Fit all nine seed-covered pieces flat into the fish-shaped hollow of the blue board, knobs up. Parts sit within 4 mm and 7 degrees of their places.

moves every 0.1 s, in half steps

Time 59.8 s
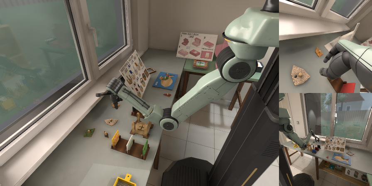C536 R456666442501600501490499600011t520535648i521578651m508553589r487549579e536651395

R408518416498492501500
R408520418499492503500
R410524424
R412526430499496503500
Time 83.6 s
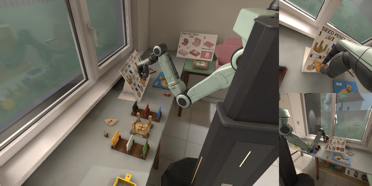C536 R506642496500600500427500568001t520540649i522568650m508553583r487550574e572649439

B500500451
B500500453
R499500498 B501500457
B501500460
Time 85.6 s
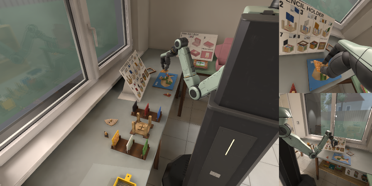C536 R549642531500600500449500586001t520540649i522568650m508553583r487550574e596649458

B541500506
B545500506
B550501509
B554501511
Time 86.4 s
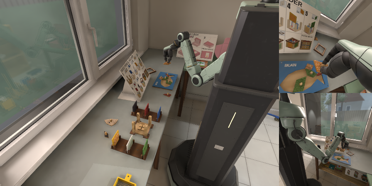C536 R560642569500600500444500583001t520540649i522568650m508553583r487550574e612649498

B564501511
B564501512
B564501512
B564501511
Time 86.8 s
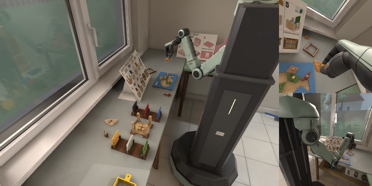C536 R566642592500600500441500580001t520540649i522568650m508553583r487550574e620649524

B562501511
B560501511
B557501510
B554500509
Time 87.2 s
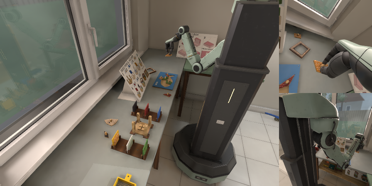C536 R571643615500600500438500578001t520540649i522568650m508553583r487550574e627649548

B551500508
B547500509
B543500509
B538500508
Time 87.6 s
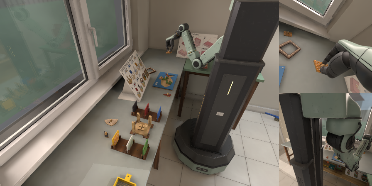C536 R574643633500600500436500577001t520540649i522568650m508553583r487550574e632649567

B533500507
B528500505
B522500504
B516500504
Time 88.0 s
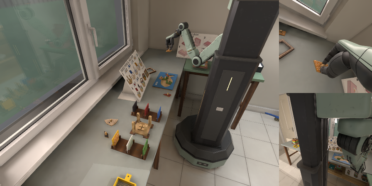C536 R576643644500600500435500576001t520540649i522568650m508553583r487550574e635649579

B510500503
hold
hold
hold
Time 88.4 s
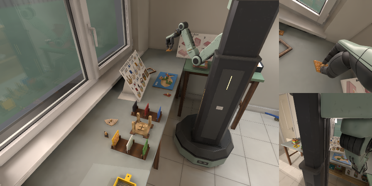C536 R576642645500600500434500576001t520540649i522568650m508553583r487550574e635649581

hold
hold
R499500494500496500500
R498500480500490500500
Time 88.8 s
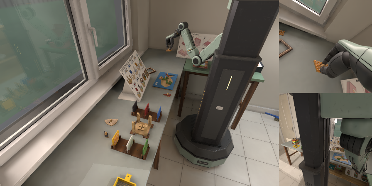C536 R576642645500600500433500575001t520540649i522568650m508553583r487550574e635649581

R497508465500482500500
R495520450500476500500
R494530430500466500500
R492536415500458500500
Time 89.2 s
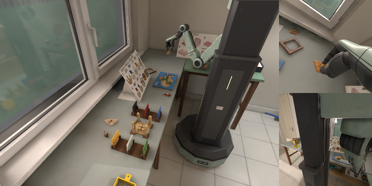C536 R575646634500600500420500561001t520540649i522568650m508553583r487550574e638653575

R493540408498456501500
R494542405497454499500
R493540404497452499500
R493538404498452501500
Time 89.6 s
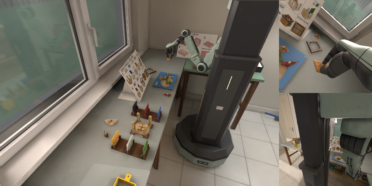C536 R573655613500600501404500529001t520540649i522568650m508553583r487550574e644659565

R492536402498454501500
R494536401498452501500
R495536403497452499500
R493534404497452499500
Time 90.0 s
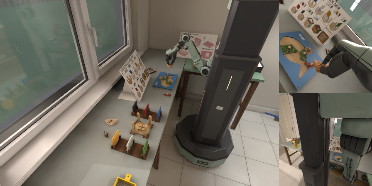C536 R572663591500600501400500493001t520540649i522568650m508553583r487550574e650663555

R491532405498452501500
R492534406498452501500
R493536413497454499500
R494538426497460499500
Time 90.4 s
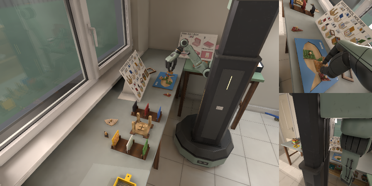C536 R570671571500600501409500459001t520540649i522568650m508553583r487550574e652665549

R495544448498472501500
R497546470498484501500
R500536487
R500524496
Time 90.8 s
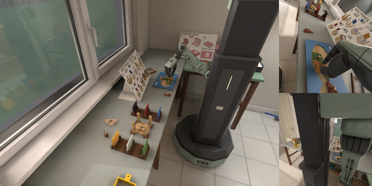C536 R569680563500600500416500446001t520540649i522568650m508553583r487550574e656666545

hold
R500502500
hold
hold
R498506501500496500500
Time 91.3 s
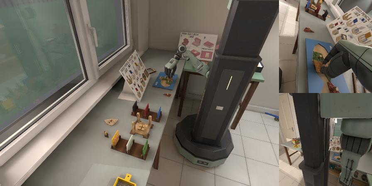C536 R569681562500600500416500446001t520540649i522568650m508553583r487550574e657666545

R497512499500492500500
R495510498
R496506500
R498504501
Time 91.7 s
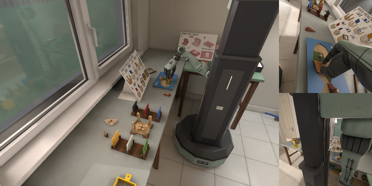C536 R568684562500600500418500443001t520540649i522568650m508553583r487550574e656666545

R500504500
R500506500
R502506499
R502506499
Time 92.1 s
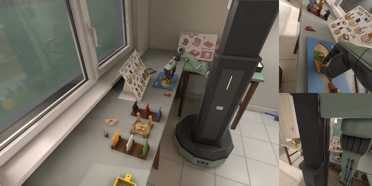C536 R568685562500600500418500443001t520540649i522568650m508553583r487550574e657666545

R502504499
hold
R501502502
hold
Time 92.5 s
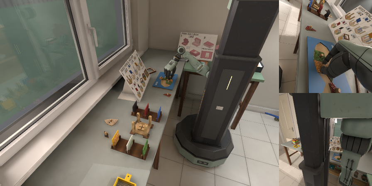C536 R569685562500600500418500443001t520540648i522568650m508553583r487550574e657666544

hold
Rt500503499i500498499r500500499
Rt500501500i500499500
Rt500499500i500501500r500500501
Rr500500501
Rt500499500i500501500
Rt500499500i500501500
Rt500497500i499503500
Rt500494500i499509499m500500502r500500501
Rt500495500m500500503r500499503
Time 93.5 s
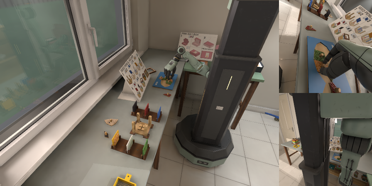C536 R569686562500600500418500443007t519536649i521572650m508553583r487550575e657666544

Rt500498500i499506500r500499504
R499498498t500501500m500500503r500499504
R500488500m500500503
R499476503i500499500
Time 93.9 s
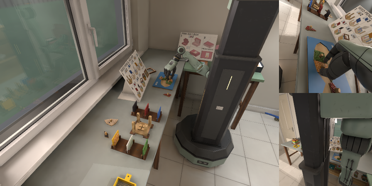C536 R569685562500600500418500443012t519534649i520579650m508552587r487548579e657666545

R488464511500498500500m499500502
R471458527500494500500
R450466555505490504500
R430480577510488510500m500500501
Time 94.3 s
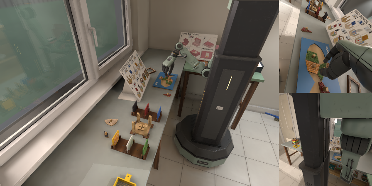C536 R562677569498600502420499440011t519535649i520578650m508552589r487548579e647663551

R423488585513488516500
R423490588515488519500
R423490588517490523500
R421490584518492524500
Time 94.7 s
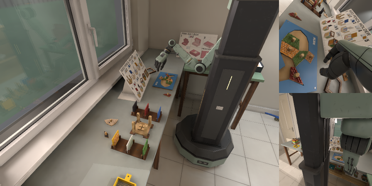C536 R544674589484598511427496432011t519535649i520578650m508552590r487548579e635657562

R421488580517494523500
R417486577513496520500
R412486573510496515500
R411486567508498510500
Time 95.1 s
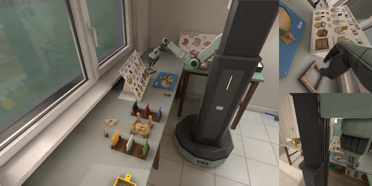C536 R525671606471594519430493429011t519535649i520578650m508552590r487548579e624648572

R412486555
R414488543
R418492533502502504500
R422494524502504504500
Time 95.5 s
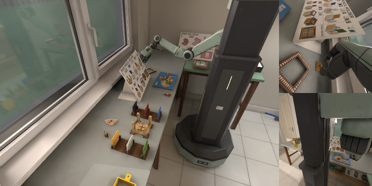C536 R506669617470593520430492429011t519535649i520578650m508552590r487548579e609633581

R432502514501504502500
R447510506501504502500
R464514501
R483516498501502502500
